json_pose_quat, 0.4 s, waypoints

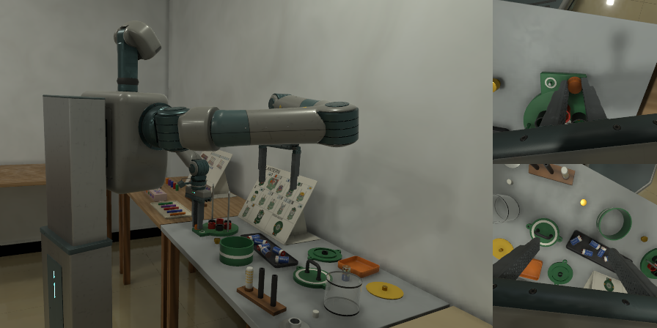R 436 -302 1080, 0 0 -100, 0 100 0, 128. L 479 180 792, 0 0 -100, 0 100 0, 25. Base. Camera -546 -1138 1348, 70 70 -16, 71 -70 4
{"right": {"position": [0.436, -0.302, 1.080], "rotation": [0.000, 0.000, -1.000, 0.000], "gripper": 0.128}, "left": {"position": [0.479, 0.180, 0.792], "rotation": [0.000, 0.000, 1.000, 0.001], "gripper": 0.025}, "base": [0.000, 0.000, 0.000]}

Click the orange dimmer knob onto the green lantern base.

{"right": {"position": [0.437, -0.302, 1.079], "rotation": [0.001, 0.000, -1.000, 0.000]}, "left": {"position": [0.478, 0.181, 0.785], "rotation": [-0.001, 0.000, 1.000, 0.000], "gripper": 0.000}}
